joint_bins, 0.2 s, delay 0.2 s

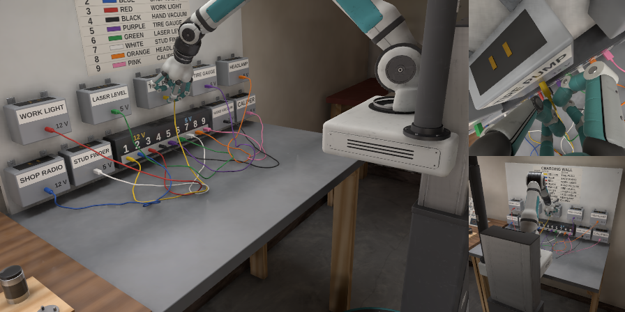R joints -15 33 88 -17 27 -153, 772 157 243, 55 1 -84, -84 0 -55, 30, tips 0 28 99, 25 -8 108, 12 17 146, -12 17 147, -25 -8 109. Torso joints 752. Base. Camera -261 1033 526, 61 -71 -36, -77 -64 -5

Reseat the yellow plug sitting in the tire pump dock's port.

128 128 128 128 128 128 33 128 128 128 128 128 128 124 122 125 133 122 125 128 128 128 128 128 128 128
